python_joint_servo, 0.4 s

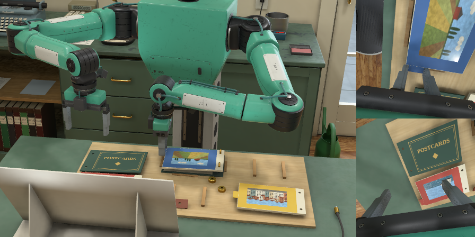R joints 93 34 -87 94 -88 94 -120, 621 -147 154, 1 0 -100, 0 100 0, 110. L joints 73 26 -82 114 76 -97 6, 473 40 35, 0 1 -100, 98 17 0, 31. Torso joints 594. Base. Camera 1910 500 915, -86 -24 -45, -28 96 2
right.servo_j([1.626, 0.590, -1.516, 1.633, -1.528, 1.649, -2.096])
right.gripper.move(0.110)
left.servo_j([1.267, 0.447, -1.423, 1.982, 1.323, -1.696, 0.105])
left.gripper.move(0.031)
torso.move(0.594)
base.move(0.000, 0.000, 0.000)

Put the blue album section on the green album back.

left.servo_j([1.257, 0.449, -1.432, 1.978, 1.309, -1.688, 0.100])
left.gripper.move(0.000)
